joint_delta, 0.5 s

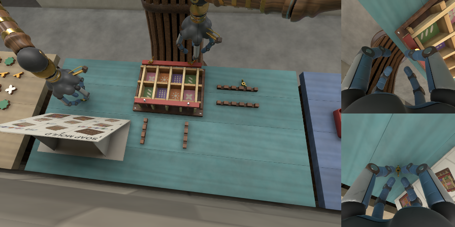R joints 76 70 -127 105 58 -63 53, 499 -414 868, 0 0 -100, 99 -17 0, 32, tips 0 -26 179, 26 0 179, 0 26 179, -26 0 179. L joints 37 71 -147 139 33 -74 -53, 246 125 933, 0 0 -100, 99 10 0, 57, tips 0 38 178, 40 0 179, 0 -39 179, -40 0 178. Torso joints 561. Base. Camera 804 115 1604, -32 -9 -94, -11 99 -6

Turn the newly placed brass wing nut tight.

R500500500498500501499500i500500501m500500500r500500500 L530445590449563456603502t500502500i500500500m500500500r500500500 B500500500
